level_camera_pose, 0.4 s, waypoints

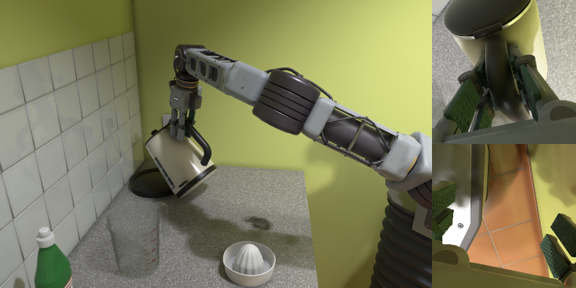R 880 1247 1045, -3 99 12, 66 -7 75, 112. L -107 402 1069, -16 98 12, 59 0 81, 23. Camera 1536, 0 38 92, 100 0 0
R720812511497599512566493575112 L473600517484598512559500581023

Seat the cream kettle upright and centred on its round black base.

L495607501449578537561502579000
